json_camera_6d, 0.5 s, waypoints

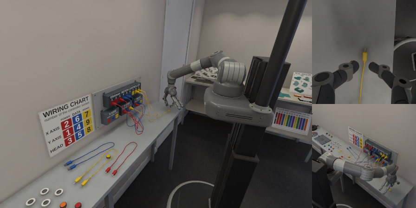R 122 6 1538, -6 91 41, 81 29 -51, 20, tips 0 -23 176, 30 123 158, 0 20 178, -30 124 157. Base. Camera 1523, 6 -91 -41
{"arm": {"position": [0.122, 0.006, 1.538], "rotation": [0.586, -0.303, 0.751, 0.808, 0.289, -0.514], "gripper": 0.020, "thumb": [0.000, -0.023, 0.176], "index": [0.030, 0.123, 0.158], "middle": [0.000, 0.020, 0.178], "ring": [-0.030, 0.124, 0.157]}, "base": [0.000, 0.000, 0.000]}

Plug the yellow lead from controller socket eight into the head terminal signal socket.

{"arm": {"position": [0.122, 0.051, 1.557], "rotation": [0.579, -0.310, 0.754, 0.814, 0.277, -0.510], "gripper": 0.020, "thumb": [0.000, -0.023, 0.176], "index": [0.030, 0.126, 0.156], "middle": [0.000, 0.020, 0.178], "ring": [-0.030, 0.124, 0.158]}, "base": [0.000, 0.000, 0.000]}
